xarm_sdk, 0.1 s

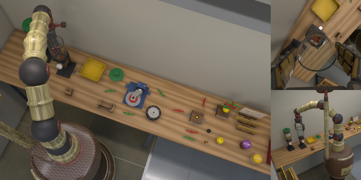R 528 327 317, 0 0 -100, -73 -68 0, 112. Base. Camera -45 -354 1604, 37 10 -92, 41 -91 6
arm.set_servo_cartesian([528.3, 326.9, 317.4, 180.0, -0.2, -47.0])
arm.set_gripper_position(720)
base.move(0.0, 0.0, 0.0)

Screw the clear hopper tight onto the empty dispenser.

arm.set_servo_cartesian([528.0, 326.3, 317.6, 179.9, -0.2, -47.5])
arm.set_gripper_position(604)
base.move(-0.1, 0.0, 0.0)
